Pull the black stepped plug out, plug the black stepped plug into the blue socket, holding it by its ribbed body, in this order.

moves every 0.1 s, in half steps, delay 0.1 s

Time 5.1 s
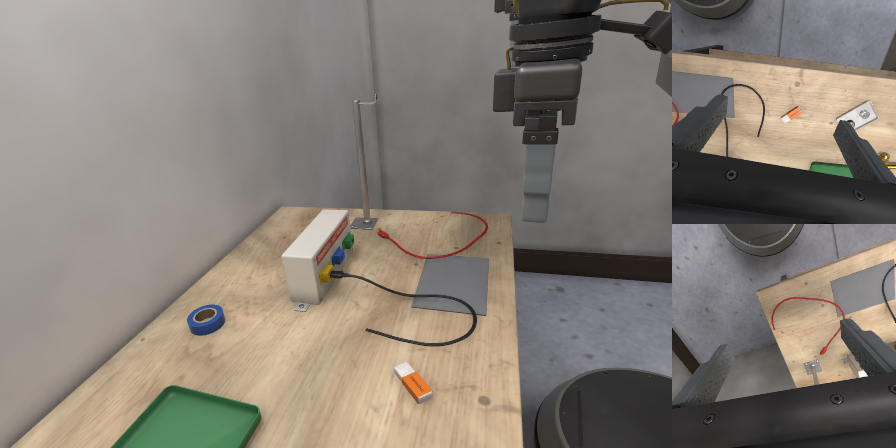C525 R583522453500600500456500410110e620433503 L547543349500600500456500410110e584451304

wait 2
L500502498502502500500
L499504496502504500500
L497506492504506503500
L498510488506510503500
L498516486508512503500
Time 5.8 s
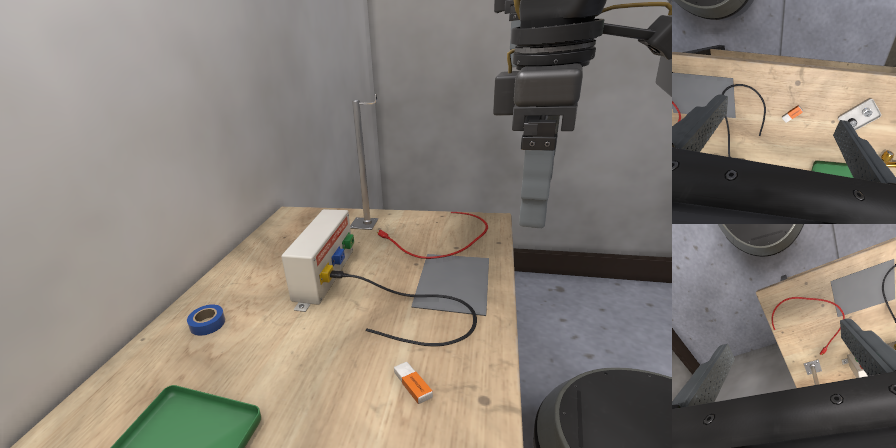C525 R582522453500600500456500410110e620433502 L547545347499600503452502412110e585454301

L496520485510516503500
L496526487512520504500
L496532489512524504500
L495538493513528506500
L494542501515534506500e511564469
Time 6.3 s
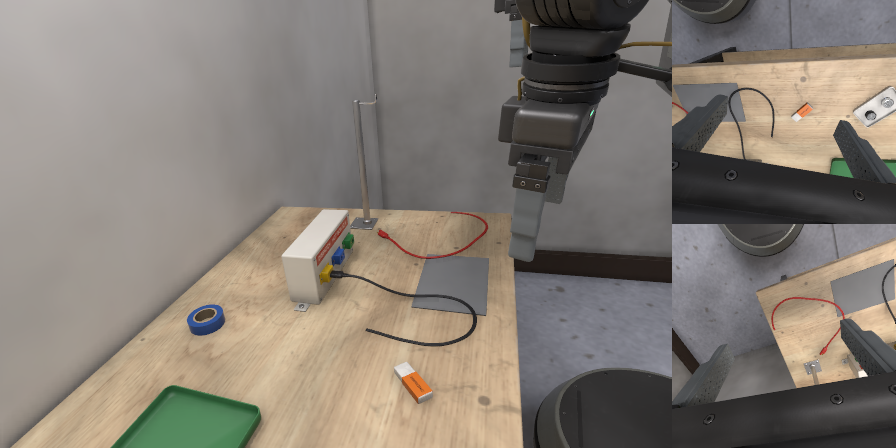C525 R582522453500600500456500410110e620433503 L545552344497599513436508423110e589466293

L493548509515538508500e504576472
L491554517515542510500e497584477
L490558527515546510500e488586486
L488558541514552512500e478582497
L488558553512558514500e469584502
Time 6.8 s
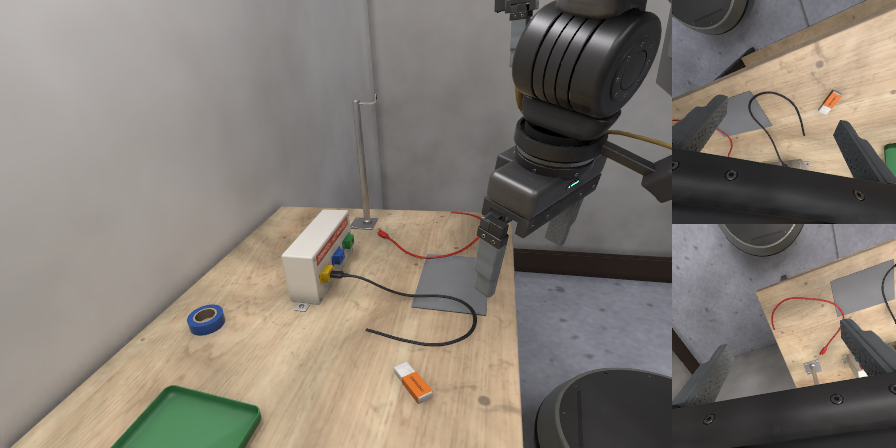C525 R583522453500600500456500410110e620433503 L543566349497596528411511455110e588486288

L485554562512562518500e459582514
L483552574511566520500e454578524
L480548580509570522500e445568532
L480542584506574525500e439554542
L475530585504574529500e434538551
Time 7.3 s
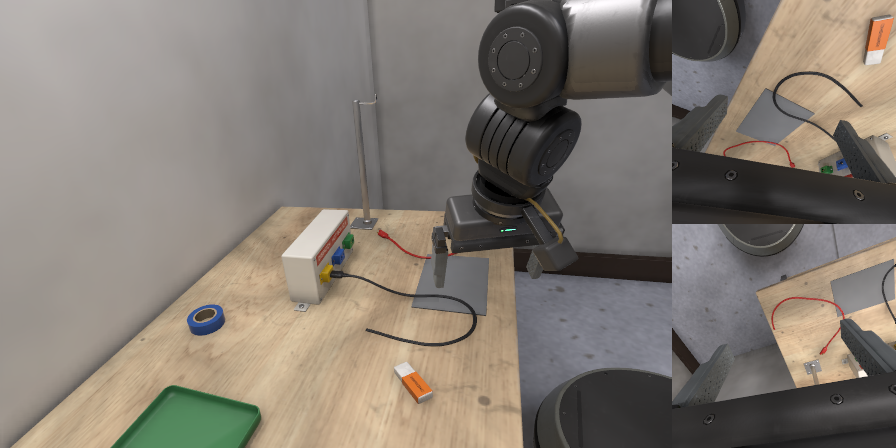C525 R582522453500600500456500410110e619433503 L538579368501593537401495514110e575505295

L477524586500576530500e433530557
L476516581496578530500e432518563
L473508577493578531500e431504569
L468502568491576533500e435488569
L465496560487572532500e439476570
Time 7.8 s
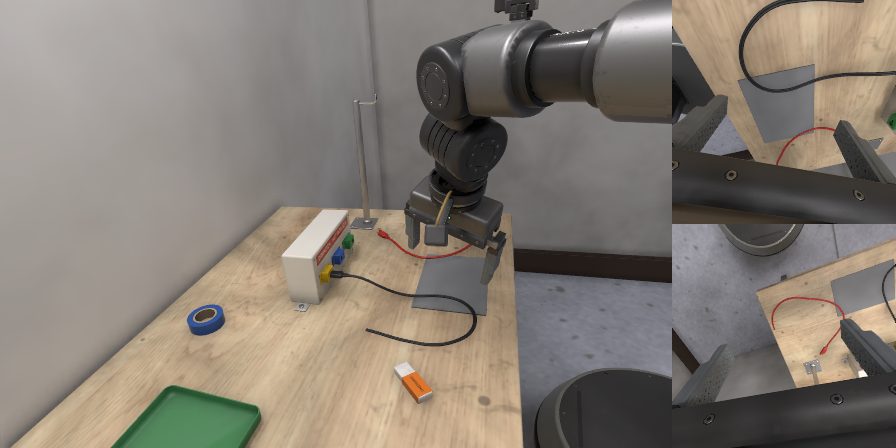C525 R582522453500600500456500410110e620433502 L531582388500594533437474573110e558508311

L464490551485570532500e445470569
L461484543483568532500e452460566
L461480533481562532500e461454559
L460476524480556529500e468452556
L461474518480550525500e474454551
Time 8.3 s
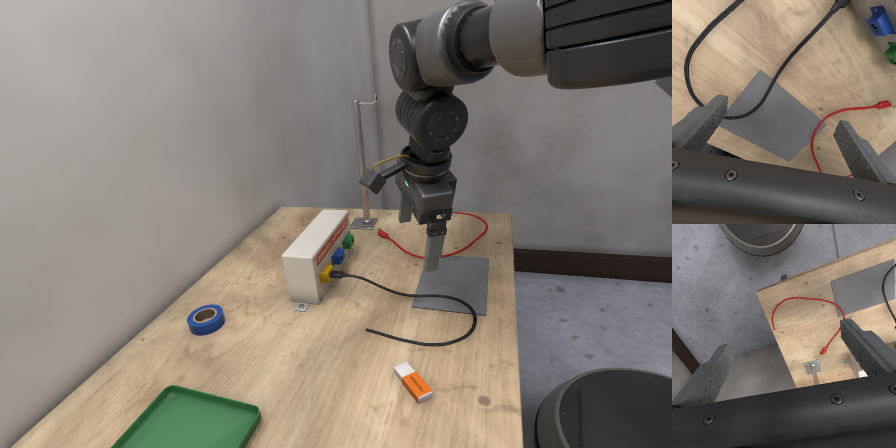C525 R582522453500600500456500410110e620433502 L521578398490597521494479597110e546498327

L462474513480544523500e479452545
L464474509483538522500e487454536
L469474506483532518500e489458531
L475480502486526514500e492472525
L479480503488518510500e493476521
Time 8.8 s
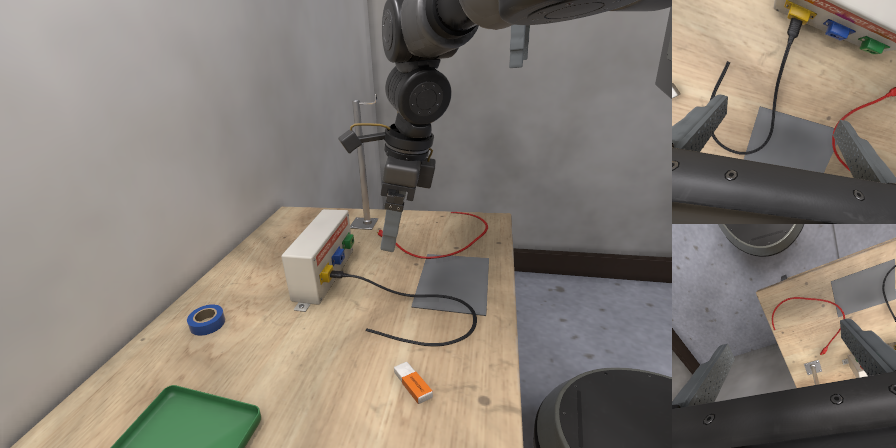C525 R582522453500600500456500410110e620433502 L513572400478597511528495596110e543487336

L486490500493512507500e498482514
L492492499495506503500e499490506
L498498498498502502500e500498502
hold
hold
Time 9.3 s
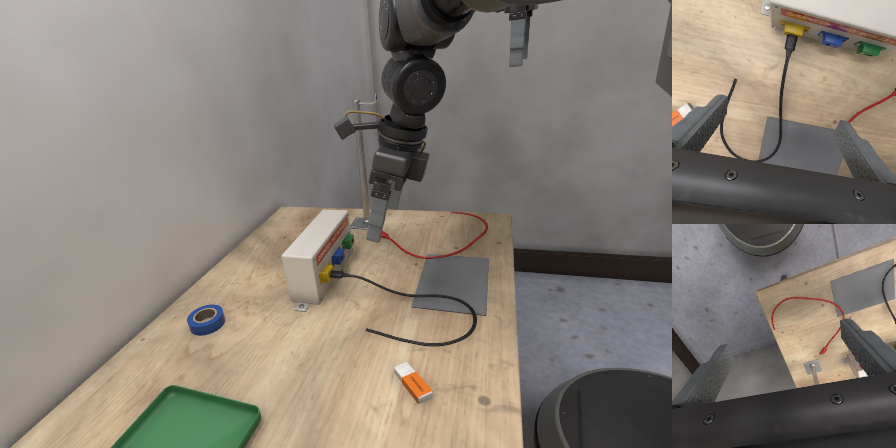C525 R583522453500600500456500410110e620433503 L511571400476597509534500594110e542485338

hold
L491502505500500500460
L477508507500500500460
L454518513500500500460
L437528517500500500460
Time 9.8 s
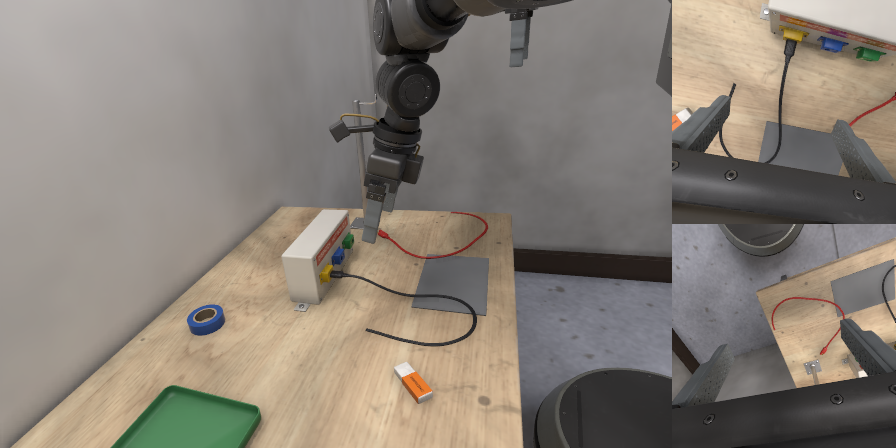C525 R583522453500600500456500410110e620433502 L506572401476597509534500594090e541486341

L433542518500500500460
L439554517500500500460
L458558512
L477556507
L490542502
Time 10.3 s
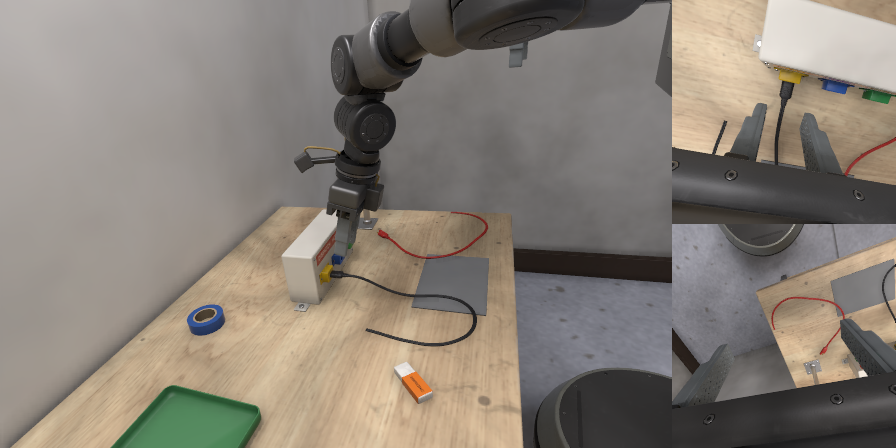C525 R582522453500600500456500410110e620433502 L493585405477597508534500594036e538494350

L496528501
L500512502
hold
L500500500
L500500500
hold
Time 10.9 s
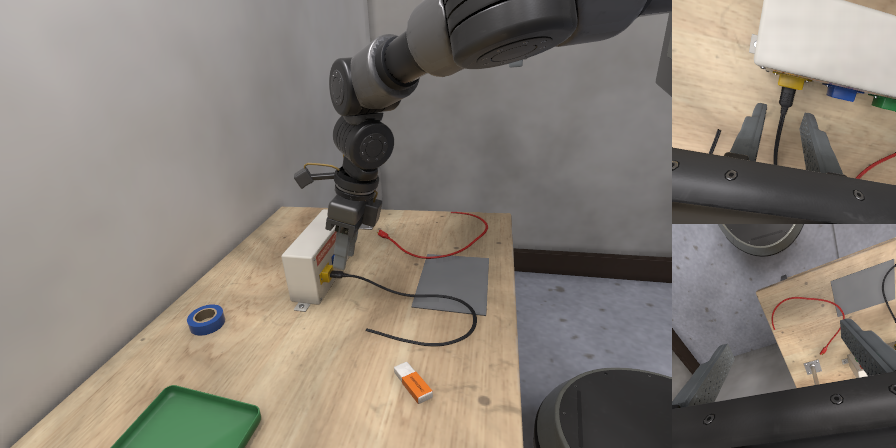C525 R583522453500600500456500410110e620433502 L492589405476597508534500594036e537497351

L500506502500500500494
L497516504
L493530505500500500491
L491540505
L492540503
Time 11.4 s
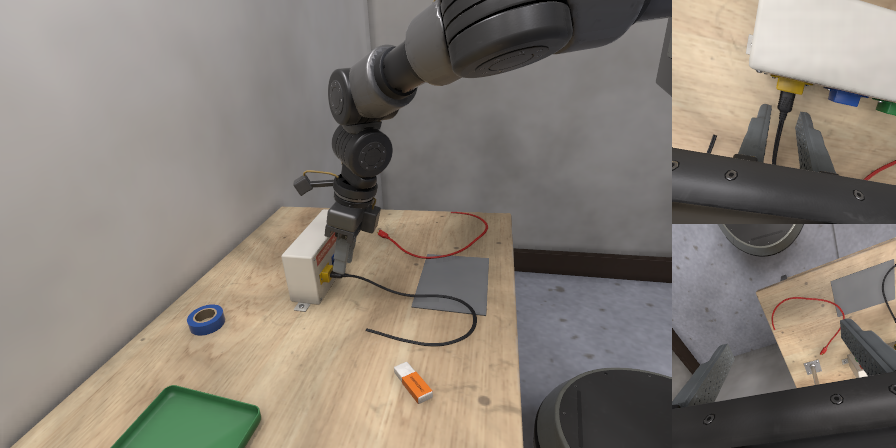C525 R583522453500600500456500410110e620433503 L491595406476597508534500594027e537500353

L493528503
L498516502
hold
L500500500
hold
L500500500500500500473
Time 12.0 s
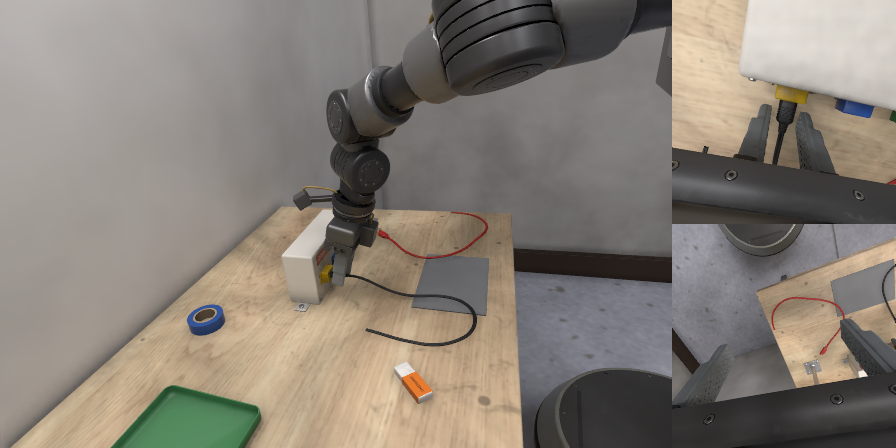C525 R583522453500600500456500410110e620433502 L490599406476597509534500594027e537503355

L500500500
hold
hold
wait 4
L504500499e500490500
L508500497e501494496
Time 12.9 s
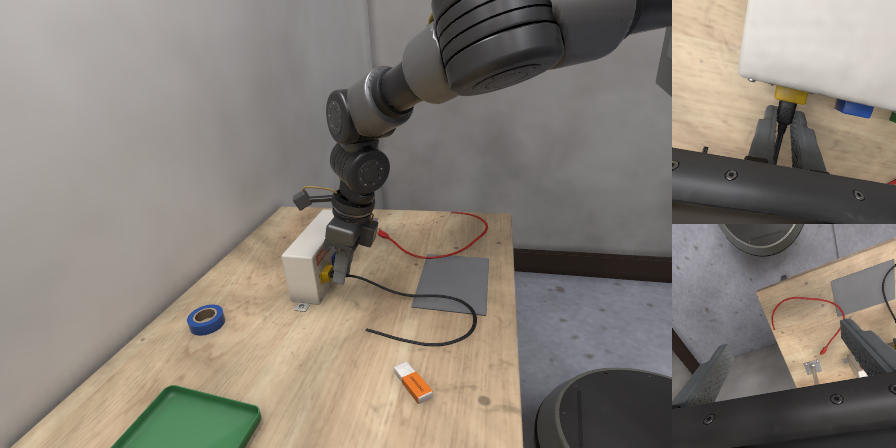C525 R582522453500600500456500410110e620433503 L490599406476597509534500594015e537502355

L515498494e501498490
L522498491500500500500e502496486
L530498488e502498484
R508498499 L536498487
L539498485
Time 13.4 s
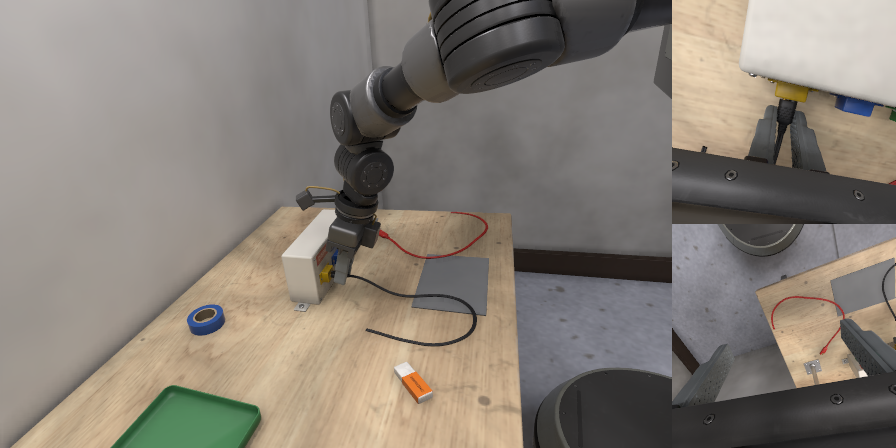C525 R582522453500600500456500410110e620434503 L492599406474596509533500594015e537502352

L525498492
L508500497
R496502501
hold
L502500500
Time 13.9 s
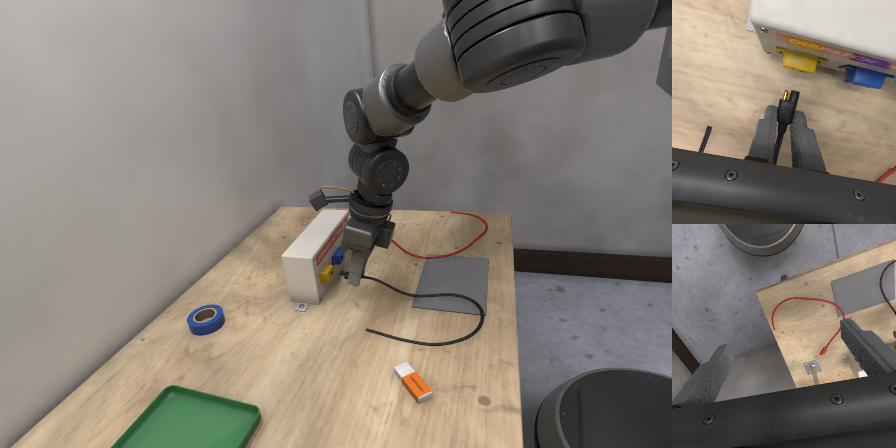C525 R582522453500600500456500410110e620433503 L496599404476597509534500594015e538502350

hold
R498502498496500499460 L506494501502502498500
R489508492486502500460 L512488504503508496500
R474520486470504498460 L525474510507520491500
R461530476454508497460 L544456517512534486500
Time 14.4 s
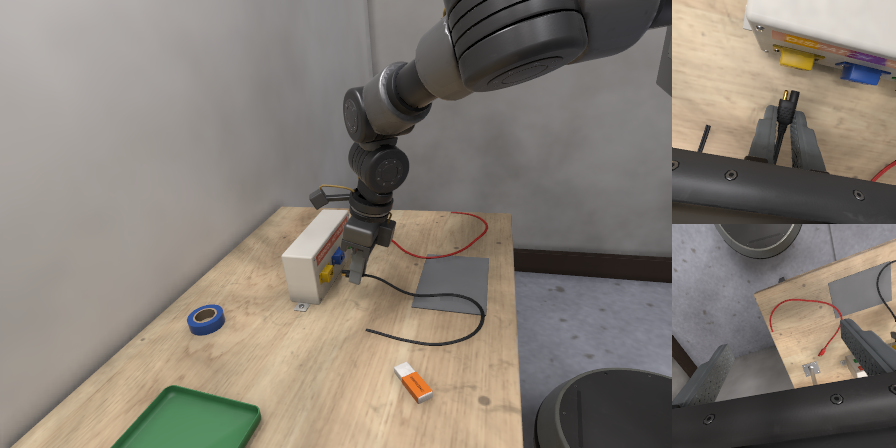C525 R581523451500600494455495411100e618437508 L498597404477597511537498593015e538500347

R452538471440510497460 L562436521517546480500
R446540466432510498460 L575424523520554477500
R445540464430510498462 L581418524522560475500
R443538463430512496500 L583416524522562473500
R443534463430512496500 L584416522522562473500e507460491
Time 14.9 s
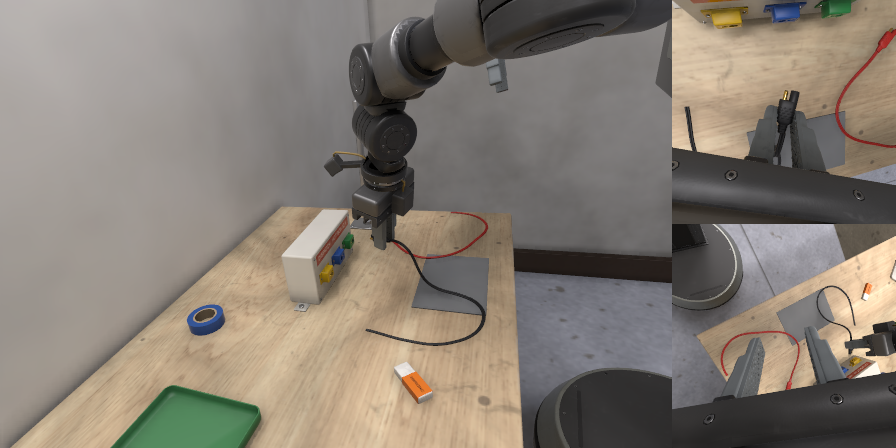C525 R568533443501583444448452429028e609468533 L515580409504595531571476566015e542492337

R442532465428512497500 L586414521522562473500
R442532469428512497500 L588412521522564473500
R442532471428512497500 L586412521520564473500
R444530469434510498500 L582416518520560473500
R450526466441510499500 L573424513518554474500
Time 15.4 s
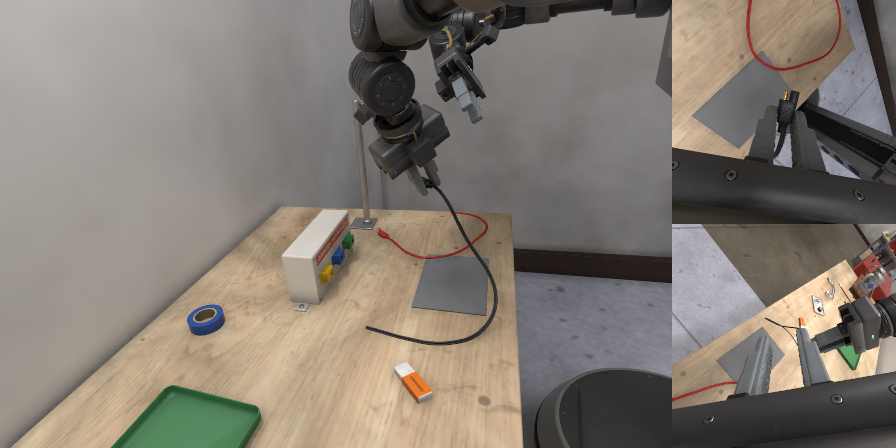C525 R554541435496535406440424474026e608510540 L537559415542584535585450516015e542483340

R462518456458508500496e496598459 L555440508515542480500
R478514446476504498500e489558454 L538458506510528487500
R490506444488502500500e482524457 L522476503507516493500
R495506449e483504465 L510490501503508496500
R498504461
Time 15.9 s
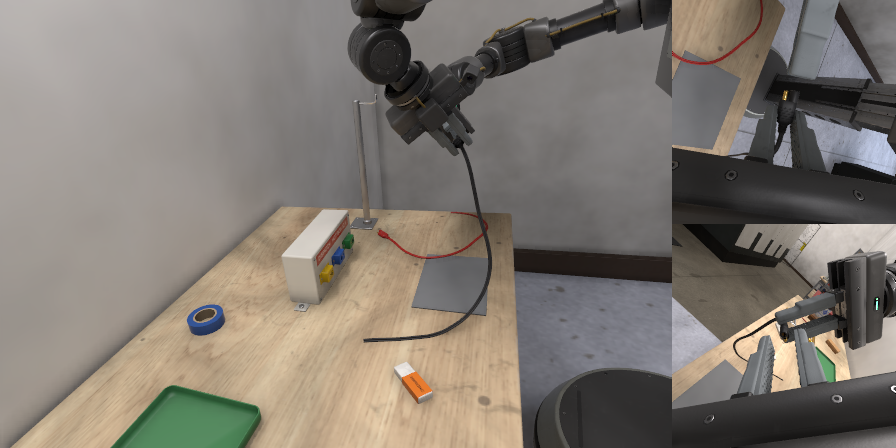C525 R547545424492510401439421497022e605523530 L547547416561574528579440487015e541479345

R497502477
R498500490500500500478 L502500500
hold
hold
hold
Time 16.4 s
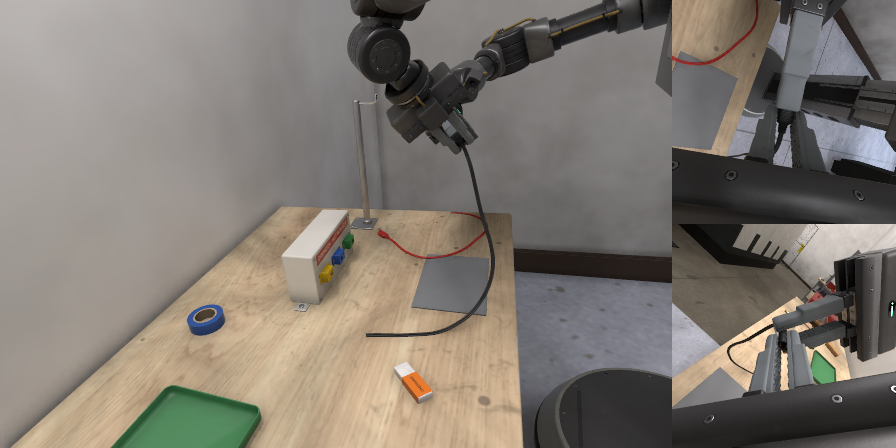C525 R546545419492510401439421497008e604523527 L547547416561574528579440487015e541478345

hold
hold
L500500502500500500522
hold
R502500498
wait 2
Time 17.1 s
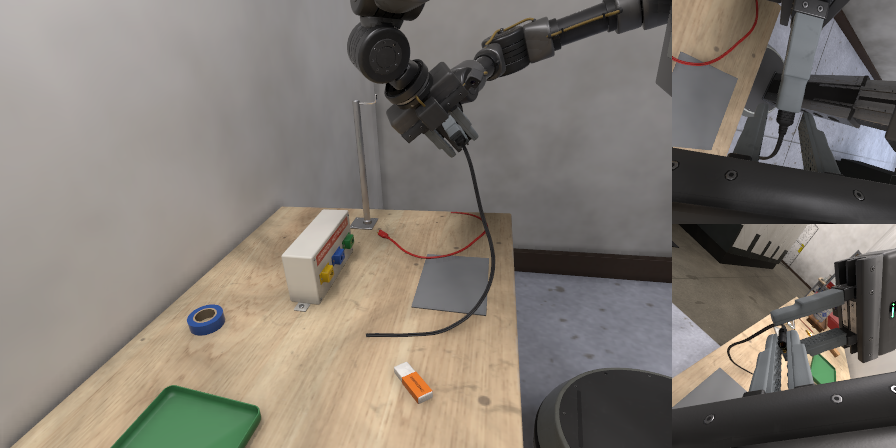C525 R546545419492510401439421497008e604523527 L547547417561574528579440487037e541478345

hold
R500500500499502480500 L502500498
R500500500495506441500
R500500500493510408500 L500500498
R500500500492512392500
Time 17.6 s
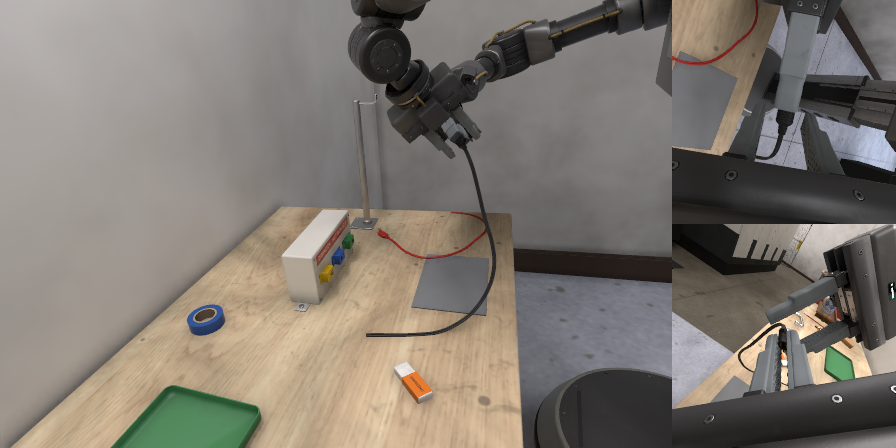C525 R546546419492510401415447502008e605526527 L547547416561574528579440487037e541479345

R500498500490512389500
R502500500490512387500
R502500500490512387500
R500500500491512385500
R500498500490510387500
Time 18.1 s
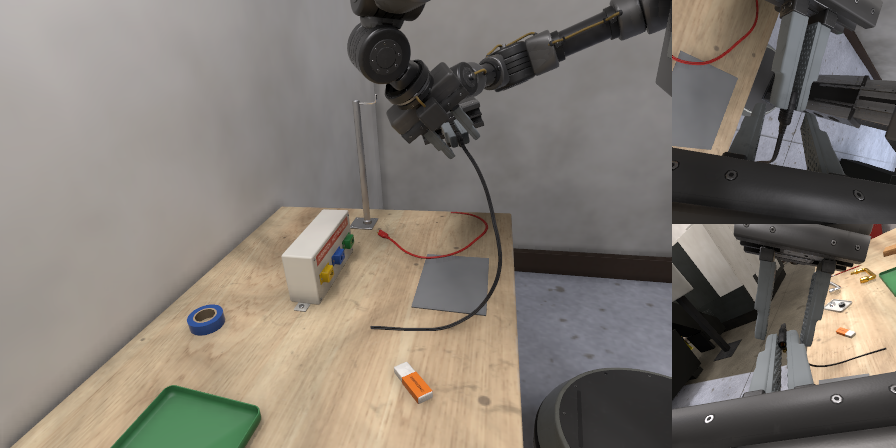C525 R546546419492510401410542512008e607533525 L547547416561574528579440487037e541479345

R500498500490510387500
R500500500490512387500
R500500500491512385500
R502500500490512387500
R502500500490512387500
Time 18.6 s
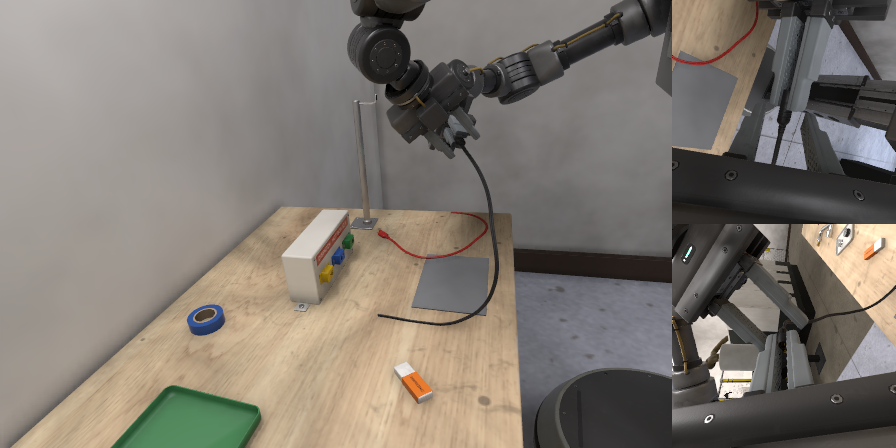C525 R546545419492510401489599511008e608540520 L547547416561574528579440487037e541479345

R500500500490510391500 L500500500500500500491
R500500500489510393500
R500500500494508418500
R500498500498504457500
R500498500
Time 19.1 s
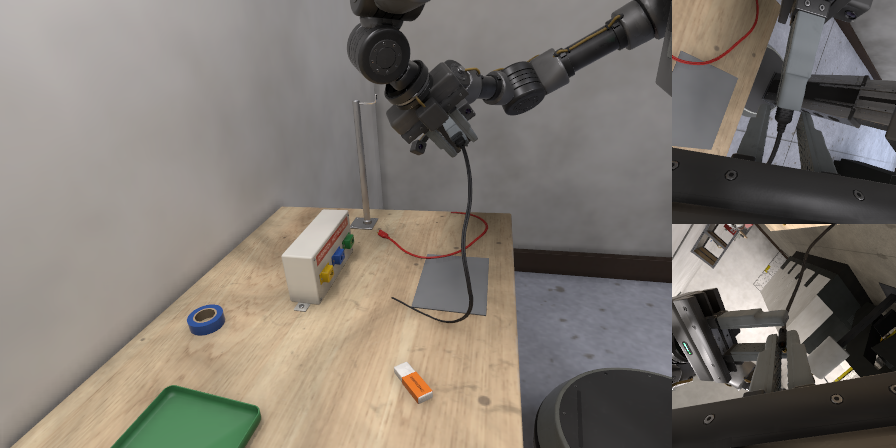C525 R546545419492510401561579503008e609544516 L547547416561574528579440487028e541479345

hold
hold
hold
hold
hold
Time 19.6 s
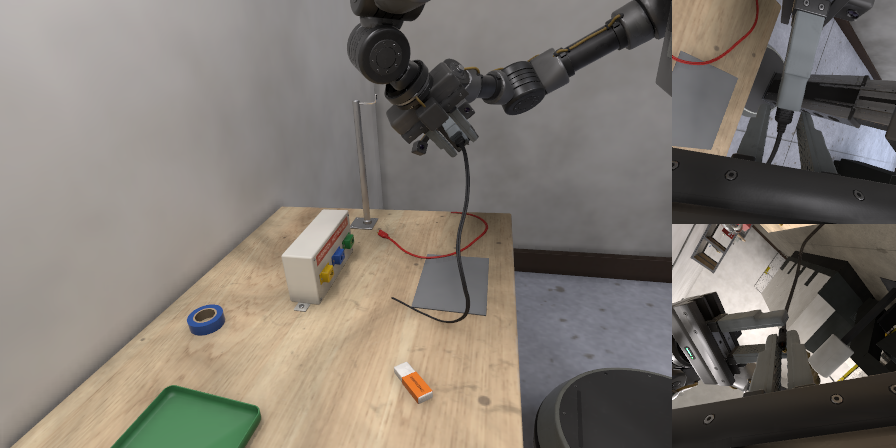C525 R546546419492510401561579503008e609544516 L547547416561574528579440487028e541479345

hold
hold
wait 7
L502500500500500500472
hold
hold
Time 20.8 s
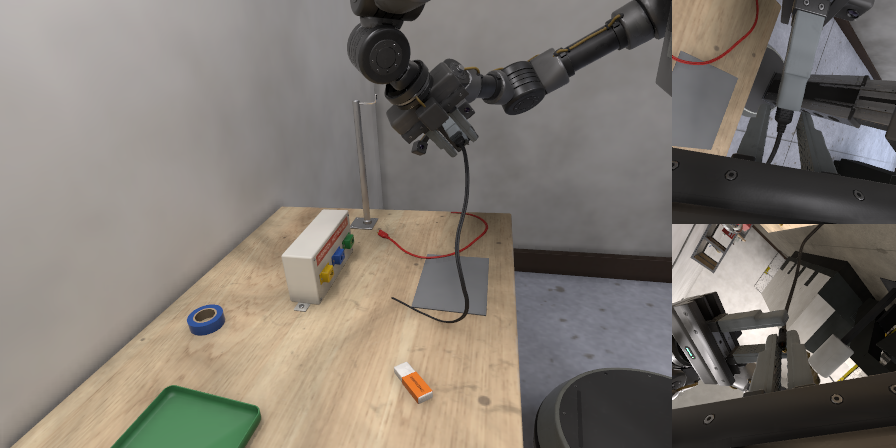C525 R546546419492510401561579503008e609544516 L547547416561574528579440487023e541479345

R500500500
R500500500500500500520
hold
hold
hold
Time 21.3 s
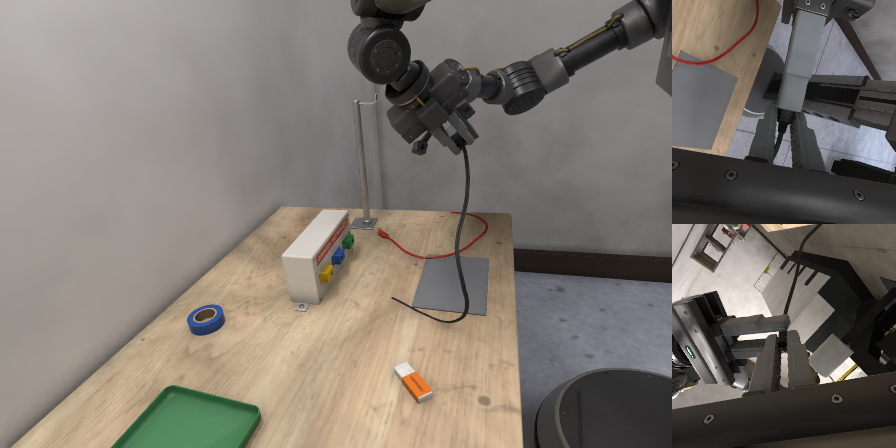C525 R546546419492510401561579503023e609544516 L547547416561574528579440487015e541479345

hold
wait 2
R502498510 L501500496
R502496527 L499500492
R511494548 L494508489498494502500
R521490564 L486518488495486505500
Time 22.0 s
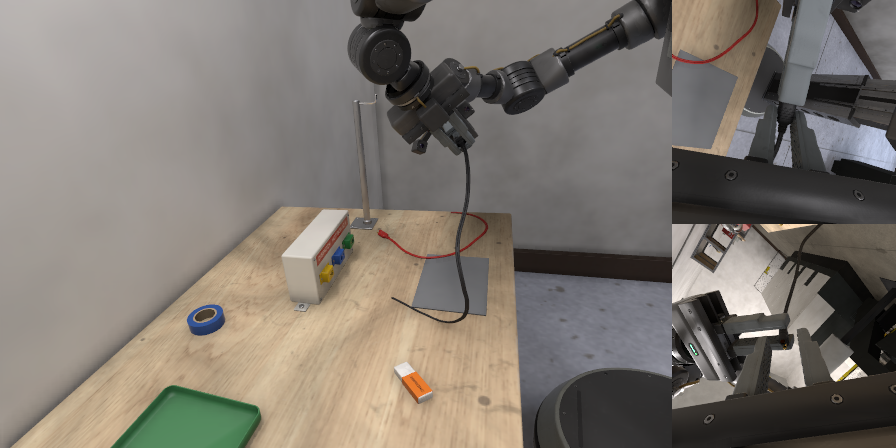C525 R547545422492511401561579503028e610544520 L547547415561574528579440487015e542479344

R537488576 L471538492490472511500
R553484579 L454558499485458518500
R555484567 L443572506480446523500
R545488551 L438576509478440527500
R526492530 L436578511478438527500
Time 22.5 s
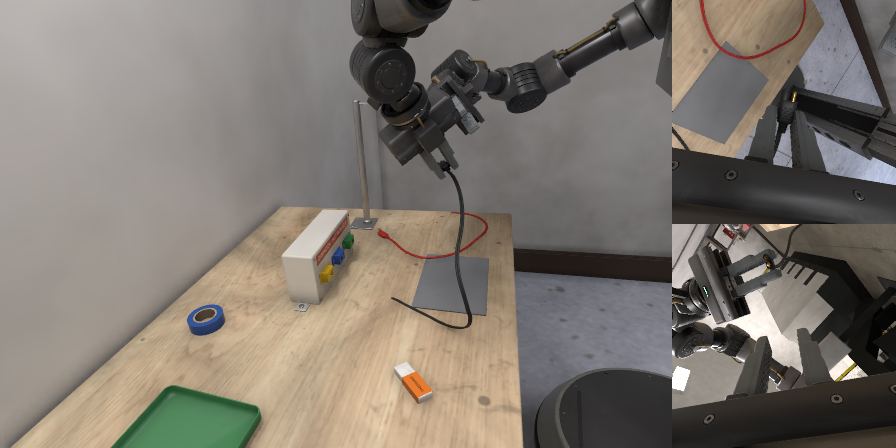C525 R557542440491511401561579503028e620548535 L537560414540585535585451521015e542486338

R510496514 L434578508480438527500e495524503
L434580506478438527500
L435578505478438527500
L437576505478438527500
R500500500 L437574505478440527500
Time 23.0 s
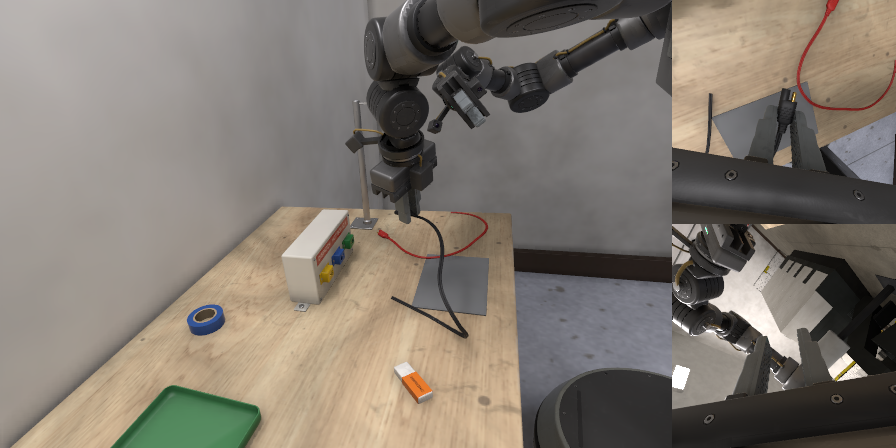C525 R559541443492510401561579503028e622548536 L521581416502596528567478571015e540493344

L439570505480444525500
L439564505483452522500
L442550510487466516500
L446536512493482509500
L458522514
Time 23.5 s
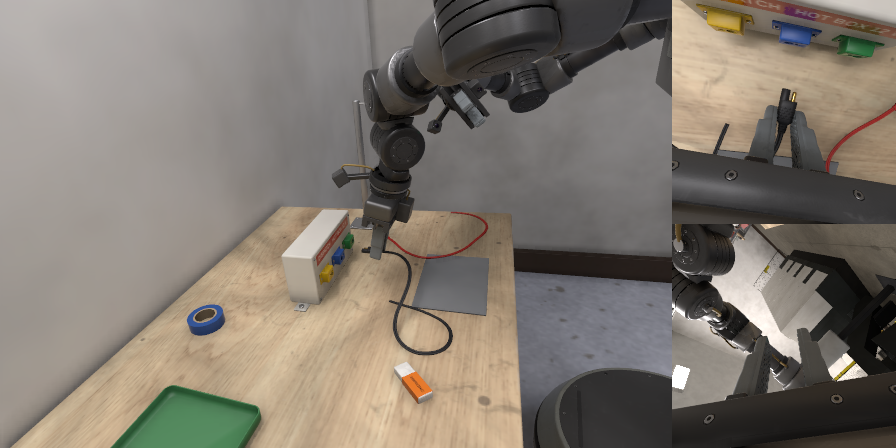C525 R559541443492510401561579503028e621548536 L505596418478597510536499593015e536501360

L472514510500498502500
L485504506
hold
hold
L502500500
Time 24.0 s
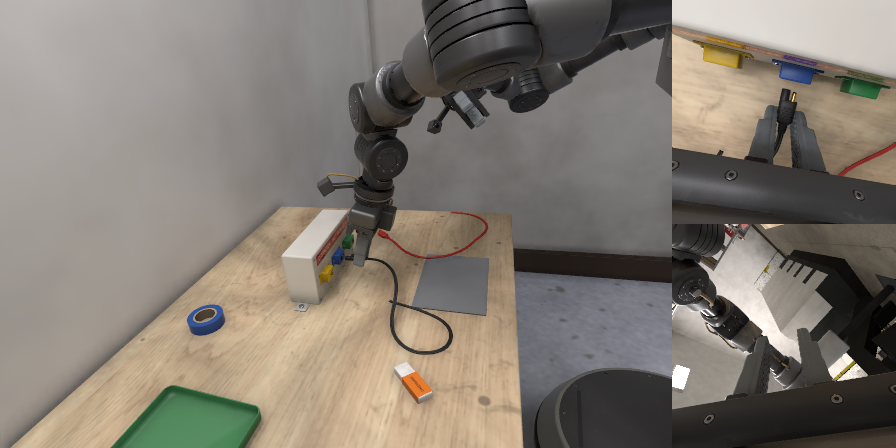C525 R559541443492510401561579503028e621548536 L500599419476597509534500594015e536503362

hold
L500500500
L496500501
L491500505500502500500
L489500504
L489500504
L489500504
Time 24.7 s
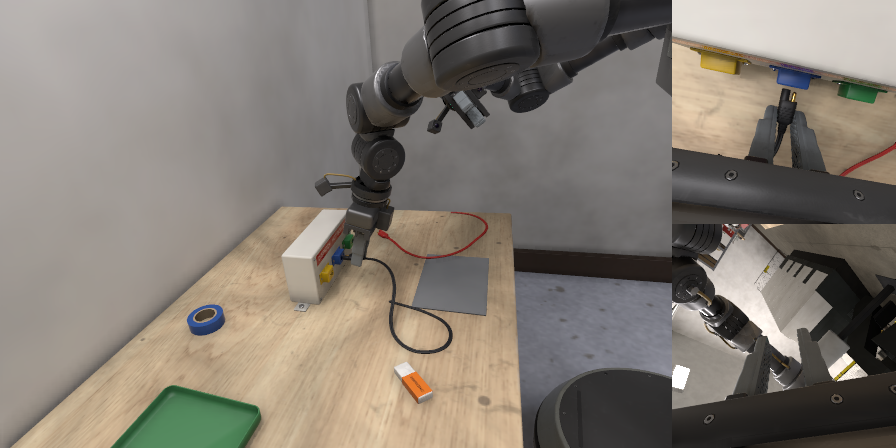C525 R559541443492510401561579503028e621548536 L498599420476597509535500594015e536503364

L487498506
L485498506
L483500508500500502500
L483500506
L483500506
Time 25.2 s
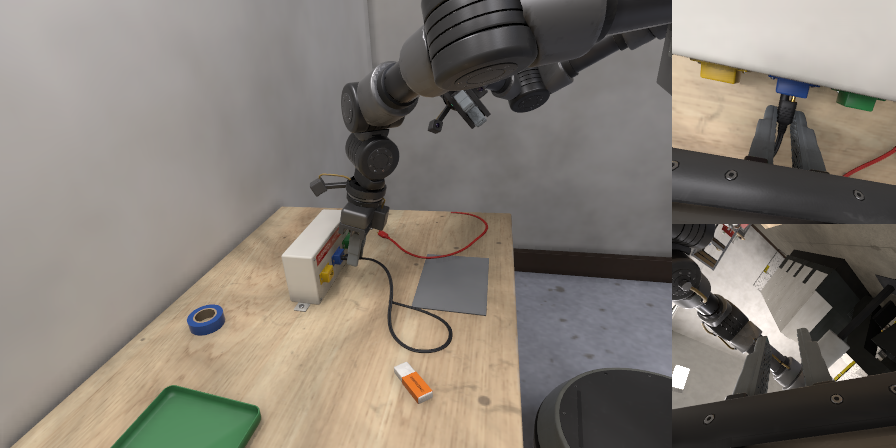C525 R560541442492510401561579503028e621548536 L497599420478597508535500594015e535503366

L481498507
L481498507
L478500509
L476500509
L476500509
